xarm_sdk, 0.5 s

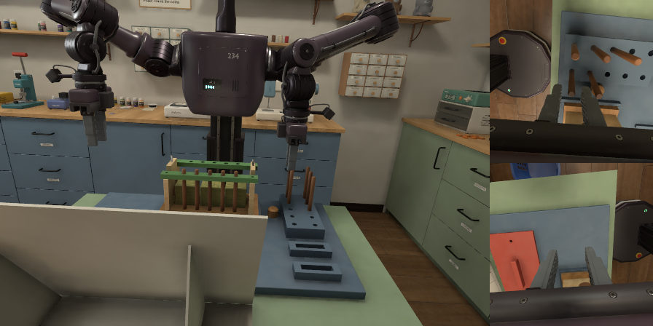R 460 -276 214, 0 0 -100, -100 0 0, 36. L 386 215 147, -1 0 -100, 100 0 -1, 26. Base. Camera 1146 89 409, -94 0 -33, -2 100 5
right.set_servo_cartesian([460.1, -275.7, 213.7, -179.9, 0.0, -89.9])
right.set_gripper_position(282)
left.set_servo_cartesian([385.9, 215.0, 146.6, -179.6, 0.0, 90.0])
left.set_gripper_position(198)
base.move(0.0, 0.0, 0.0)

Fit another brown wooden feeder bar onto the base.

right.set_servo_cartesian([460.0, -275.6, 213.7, -179.9, 0.0, -89.9])
left.set_servo_cartesian([385.2, 214.9, 142.8, -179.7, 0.0, 90.0])
left.set_gripper_position(0)
base.move(0.0, 0.1, 0.0)
